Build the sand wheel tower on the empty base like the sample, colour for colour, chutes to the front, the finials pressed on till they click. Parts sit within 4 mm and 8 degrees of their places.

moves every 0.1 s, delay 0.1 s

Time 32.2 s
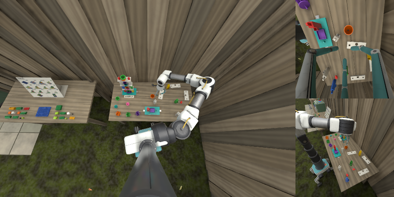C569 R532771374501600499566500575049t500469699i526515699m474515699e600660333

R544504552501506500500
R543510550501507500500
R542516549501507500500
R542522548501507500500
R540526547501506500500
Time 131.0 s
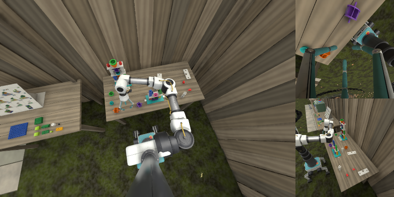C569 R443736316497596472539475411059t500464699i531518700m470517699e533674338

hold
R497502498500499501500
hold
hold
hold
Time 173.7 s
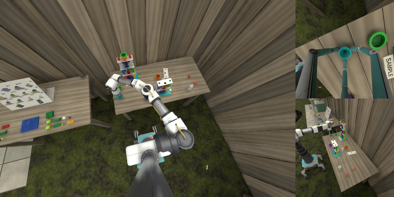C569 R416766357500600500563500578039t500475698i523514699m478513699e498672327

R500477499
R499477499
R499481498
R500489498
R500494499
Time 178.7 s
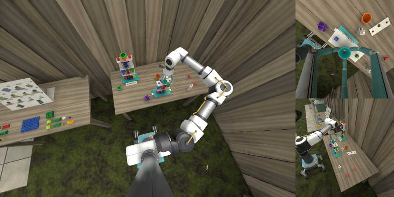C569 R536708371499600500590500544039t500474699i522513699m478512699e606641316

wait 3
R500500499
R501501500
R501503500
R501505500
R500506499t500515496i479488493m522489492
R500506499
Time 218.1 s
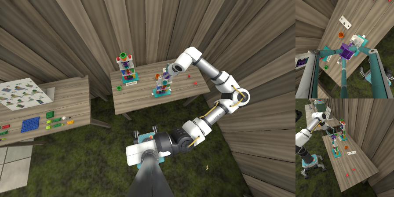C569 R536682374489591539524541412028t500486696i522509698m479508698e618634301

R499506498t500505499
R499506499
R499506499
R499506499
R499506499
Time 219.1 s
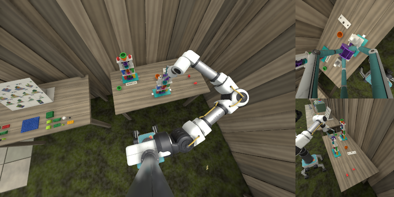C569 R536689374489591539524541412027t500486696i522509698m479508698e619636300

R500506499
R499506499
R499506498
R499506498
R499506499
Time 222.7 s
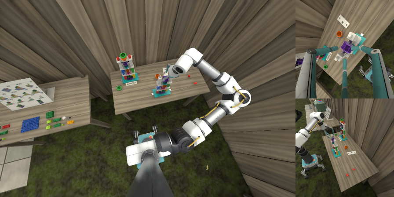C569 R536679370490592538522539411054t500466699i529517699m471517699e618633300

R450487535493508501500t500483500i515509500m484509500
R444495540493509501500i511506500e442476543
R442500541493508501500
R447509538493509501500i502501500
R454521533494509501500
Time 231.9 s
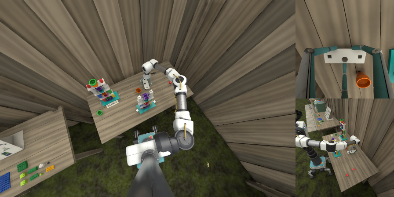C569 R493763400500600500474500403064t500465698i530514698m459524700e555663340

R500498499t500512498i485498497
hold
Ri484500497m526483495
R500497498
R500493496500498500500i483500497m525482495
R500486493500495500500
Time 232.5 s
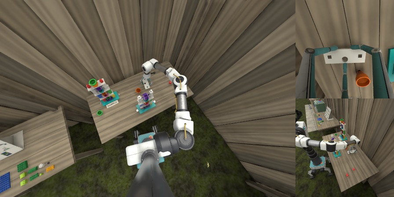C569 R493763399500600500474500403063t500466698i529512698m460524700e555663340

R499473488500489500500
R499459483500484500500
R499446477500479500500
R500438473500476500500
R500433471500474500500e520464495
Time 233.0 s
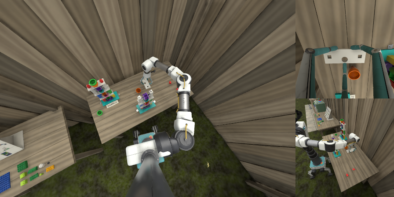C569 R493749394500600500493500400063t500466698i528513698m459524700e562654338

R500431471499473499500i484500497m526482495e518464493
R500430471499473499500e516465492
R500431470499473499500e514469492
R500431470499473500500e514470491
R500431470499473500500e512472491
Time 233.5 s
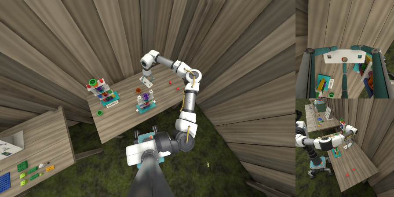C569 R494724384500600500528500404063t500466698i528514698m458523700e569641336

R499431471499473500500e510472490
R499431470499473499500e508472490
R499431470499472499500e506473490
R500431470499473499500e503472490
R500434468499473500500
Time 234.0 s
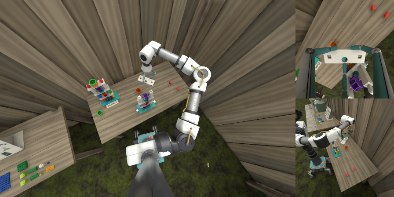C569 R494696372500600500562500422063t500466698i528514698m458523700e573629332

R500440465500473500500i484500497m528483494
R500452457499473500500
R500464449499473500500
R500479439499473500500
R500489432500473500500
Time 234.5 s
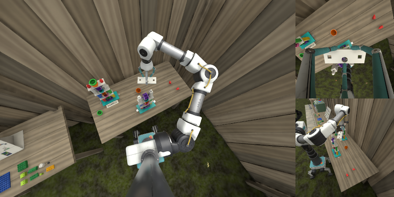C569 R494672354500600500589499455063t500466698i528514698m458524700e576619327

R500498430500474500500e514498493
R500503433499475499500e510499495
R500508443499479499500
R500513456499484500500
R500514473499491500500
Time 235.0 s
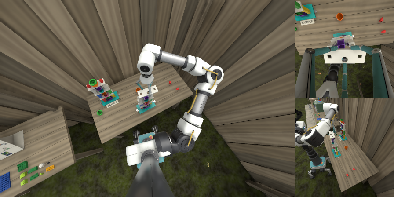C569 R494673329501600500599499488063t500466698i528514698m458524700e580618325

R500513485499495500500
R499508494t500510498i484501497
hold
hold
Rt500511498i487494497m529484495
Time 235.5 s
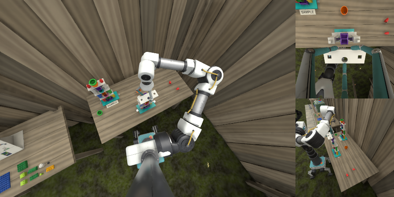C569 R494677324501600500600499495063t500466698i528514698m458524700e581620326

hold
hold
R498500501i484498497m526483495
R496501505m525482495
R492503511i483499497m524481495
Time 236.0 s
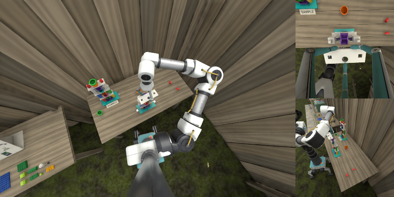C569 R494677324501600499600499495062t500466698i529511698m460525700e580620326

R489504517500499500500
R487505521499498500500
R486505522i485500497m526482494
R488504518500498500500
R491502512
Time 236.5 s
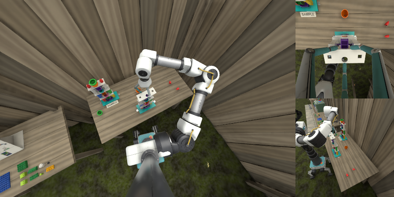C569 R490679331501600498600499496062t500466698i528512698m459524700e577622328

R495500506
hold
hold
hold
hold
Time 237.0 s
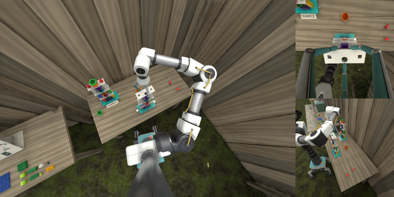C569 R488680334501600499600499497062t500466698i528513698m458524700e575623329

hold
R499500499i484500497m526481494
R499501499
R499503499
R499505499500501500500i487495497m529485495e504501499
R499506499
R499506499
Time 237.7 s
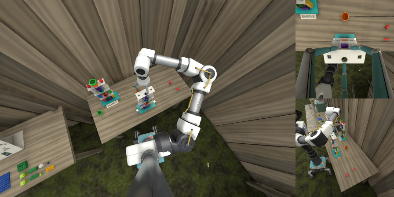C569 R488682334501600499600499497062t500466698i528511698m459524700e575623329

R499506498
R499507499t500510498i485499497m525483495
R499507498i486500497m524483495
R499507499
R499506499
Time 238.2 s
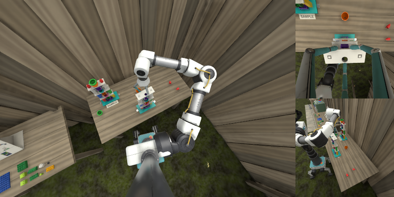C569 R488685334501600499600499496062t500466698i528511698m459524700e575624330

R499506499
R499506499i486500497m524482495
R499506498
R499505499
R499504498i486500497m526483494
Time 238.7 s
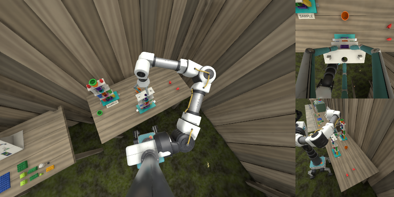C569 R488687334501600499600499496062t500466698i528512698m458523700e575625330

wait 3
Rt500508499i489500498m520486497
R500500499t500503500i496500500m507495500
Rt500499500i501500500m499500500
Rt500499500i501501500m499501500
Rt500498500i502501500m499501500
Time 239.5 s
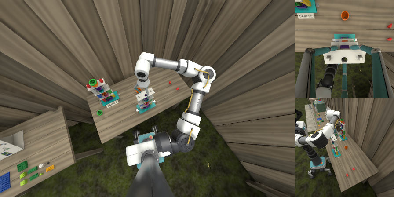C569 R488688334501600499600499496065t500465698i528512698m456524700e576626330

Rt500498500i502502500m499501500
Rt500492500i506505500m496502500
Rt500485501i514511501m491505500
Ri513511502m493505500
Ri509508501m497502499
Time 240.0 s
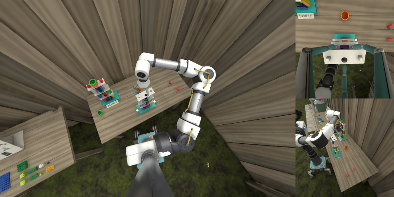C569 R488688334501600499600499496091t500451699i541522699m448529700e576626330

Rm502500499
Rm503498500
Rm504498500
Rm504498500
R499498499m504498500
R499494499m503498500
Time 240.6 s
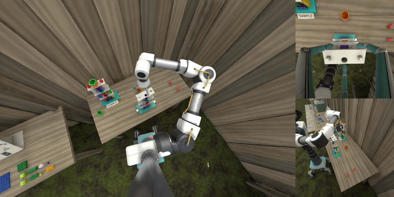C569 R488688334501600499600499496092t500449699i544525699m452527699e576626330

R499489499
R501480500500499500500
R505472502
R516469507500498500500
R528472513501496500500t500503500i497499500m503499500
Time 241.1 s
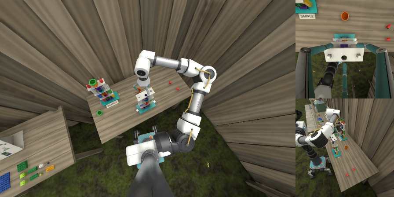C569 R489683335501600499600499497090t500449699i544525699m455526699e576624329

R543481521501494499500t500508500i493496500m507496500e535502485
R553489527501493499500t500512500i490494500m511494500e542507482
R561495530501492498500t500512500i490494500m510494500
R564498531501492498500t500512500i490494500m510494500
R565500532501491498500t500502500i497499500m503498500
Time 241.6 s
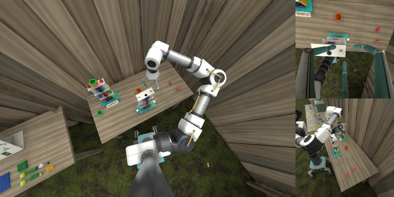C569 R506676344501600500600499505067t500461700i535520699m465520699e589625324

R564502531501491498500t500508498i490495498m510494498
R560509530501491498500t500503500i497498500m503498500
R556517527501492498500t500504499i495497499m505498499e532516479
R549531524501492497500t500509499i489493498m511494498
R544542521501492497500t500499501i501500501m500500501
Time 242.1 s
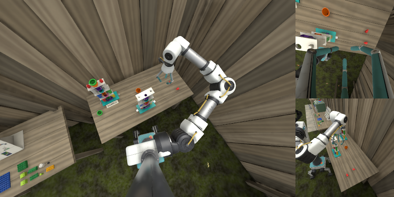C569 R532679357503600501598497517048t500470699i526515699m473515699e604632315

R540552519502491498500
R538557518502491498500
R537559517502491498500i503502500
R536559517501491498500
R535560518501492498500
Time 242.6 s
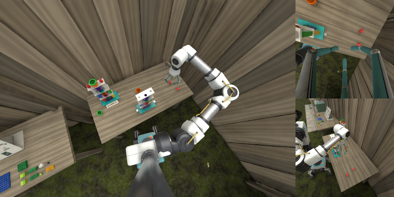C569 R551702367506600503595494530049t500469700i527515700m474515700e614644308

R536560518501492498500
R536560517501492498500e511517489
R536560517501491498500
R536560517501491498500
R536560517501491498500
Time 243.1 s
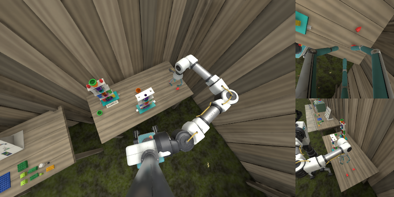C569 R566727375508600504590491542049t500469700i527515699m474515700e618651304

R535559517501492498500
R533558515501492498500
R527554513501494499500
R521547510502495499500
R513535505
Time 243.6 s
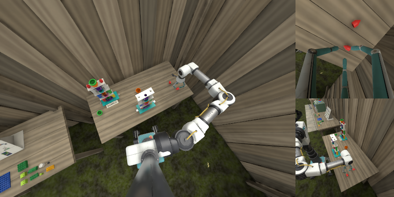C569 R579752381509599505585489551049t500469700i527515699m474515700e618658304

R506524502501498499500
hold
hold
hold
R500499498
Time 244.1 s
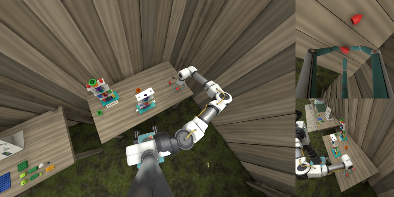C569 R582760383510599506584488553049t500469700i527515699m474515700e618660305

hold
hold
R499501498500501500500
R499503498e499499501
R500509497500502500500
R500514497501502500500
